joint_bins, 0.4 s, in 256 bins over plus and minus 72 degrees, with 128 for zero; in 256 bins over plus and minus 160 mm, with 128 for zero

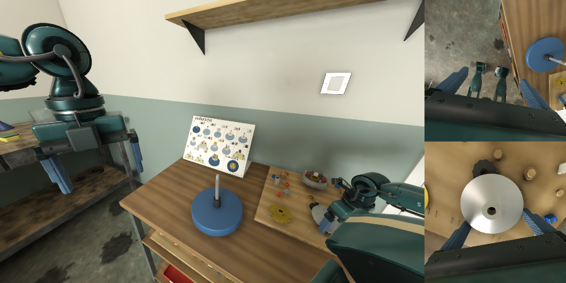R joints 88 126 -107 109 -96 67 4, 174 -597 29, 9 -4 -99, -33 -94 1, 110. L joints 122 17 -93 87 -59 98 -108, 416 23 333, 0 0 -100, 0 -100 0, 110. Torso joints 313. Base. Head -30 25. Camera 109 -46 514, 79 -45 -42, -50 -87 0

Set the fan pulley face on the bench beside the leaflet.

128 126 128 126 128 128 128 255 128 128 128 128 128 128 128 255 128 128 128 128 128 128
